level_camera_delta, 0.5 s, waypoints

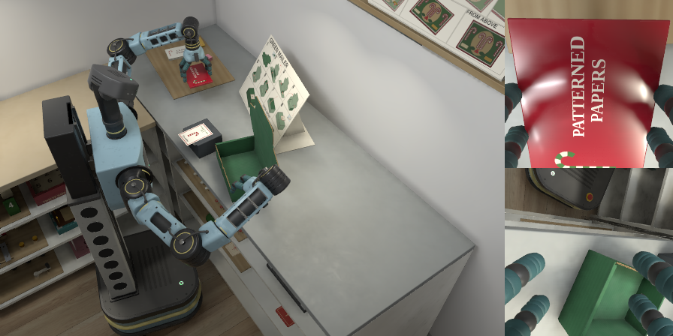R -51 1230 1016, -42 82 40, -60 -57 56, 63, tips 18 -39 131, 19 40 131, -19 40 131, -19 -40 131. L -265 1265 1730, 0 100 2, 92 -1 38, 94, tips 19 54 131, 19 -56 132, -19 -56 132, -19 54 131. Base. Camera 1394, -2 73 68, 100 2 0

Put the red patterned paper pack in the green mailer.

R500501500500500500501t500500500i500500499m500501499r500500500 L602499298498509501485t500487501i500523501m500523501r500477501 B500500500
